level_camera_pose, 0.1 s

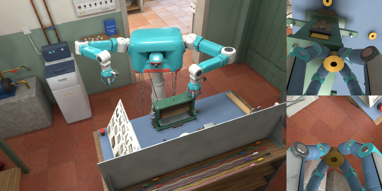R -316 942 1186, -1 100 1, -97 -1 -23, 20, tips 0 -17 122, 16 0 122, 0 17 122, -17 0 122. L 268 1056 1125, 1 100 0, 96 -1 -27, 21, tips 0 17 122, 18 0 122, 0 -17 122, -16 0 122. Base. Camera 1292, -6 67 74, 100 8 0
R421735546499600501403499477020t500500500i500500500m500500500r500500500 L567764531501600500596499473021t500500500i500500500m500500500r500500500 B500500500

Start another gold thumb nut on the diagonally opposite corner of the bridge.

R421735547499600501403499477006t500513492i479503488m499479489r523502486 L567764531501600500596499473005t500486492i479500488m501521488r520501489
